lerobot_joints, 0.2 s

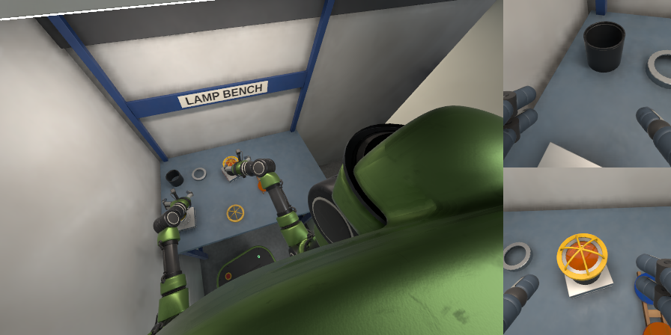R joints 6 -13 119 43 -66 71, 543 -200 232, 72 -9 -69, -13 -99 0, 92, tips 0 -55 145, 12 54 146, -12 54 146. L joints -9 -9 99 34 -46 66, 567 139 131, 75 17 -64, 7 -98 -17, 94, tips 0 56 145, 12 -56 147, -12 -55 146. Torso joints 781. Base. Camera 93 -34 953, 46 -26 -85, -49 -87 0
{"right_j1.pos": 5.5, "right_j2.pos": -12.9, "right_j3.pos": 118.8, "right_j4.pos": 43.1, "right_j5.pos": -65.9, "right_j6.pos": 70.9, "right_grip.pos": 73, "right_thumb_x.pos": 0.0, "right_thumb_y.pos": -55.0, "right_thumb_z.pos": 145.3, "right_index_x.pos": 11.5, "right_index_y.pos": 53.5, "right_index_z.pos": 146.3, "right_middle_x.pos": -11.5, "right_middle_y.pos": 53.7, "right_middle_z.pos": 146.3, "left_j1.pos": -9.1, "left_j2.pos": -9.5, "left_j3.pos": 99.1, "left_j4.pos": 33.8, "left_j5.pos": -45.8, "left_j6.pos": 66.5, "left_grip.pos": 74, "left_thumb_x.pos": 0.0, "left_thumb_y.pos": 55.8, "left_thumb_z.pos": 145.4, "left_index_x.pos": 11.5, "left_index_y.pos": -55.5, "left_index_z.pos": 146.5, "left_middle_x.pos": -11.5, "left_middle_y.pos": -54.6, "left_middle_z.pos": 146.4, "t1.pos": 781.4, "forward.pos": 0.0, "left.pos": 0.0, "turn_left.pos": 0.0}

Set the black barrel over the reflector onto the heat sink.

{"right_j1.pos": 5.5, "right_j2.pos": -12.9, "right_j3.pos": 118.9, "right_j4.pos": 43.1, "right_j5.pos": -65.9, "right_j6.pos": 70.8, "right_grip.pos": 73, "right_thumb_x.pos": 0.0, "right_thumb_y.pos": -55.3, "right_thumb_z.pos": 145.3, "right_index_x.pos": 11.5, "right_index_y.pos": 53.9, "right_index_z.pos": 146.3, "right_middle_x.pos": -11.5, "right_middle_y.pos": 54.0, "right_middle_z.pos": 146.0, "left_j1.pos": -7.4, "left_j2.pos": 3.4, "left_j3.pos": 83.0, "left_j4.pos": 39.0, "left_j5.pos": -42.3, "left_j6.pos": 64.1, "left_grip.pos": 75, "left_thumb_x.pos": 0.0, "left_thumb_y.pos": 56.3, "left_thumb_z.pos": 145.2, "left_index_x.pos": 11.5, "left_index_y.pos": -55.1, "left_index_z.pos": 146.6, "left_middle_x.pos": -11.5, "left_middle_y.pos": -55.0, "left_middle_z.pos": 146.4, "t1.pos": 781.5, "forward.pos": -0.1, "left.pos": 0.0, "turn_left.pos": 0.0}
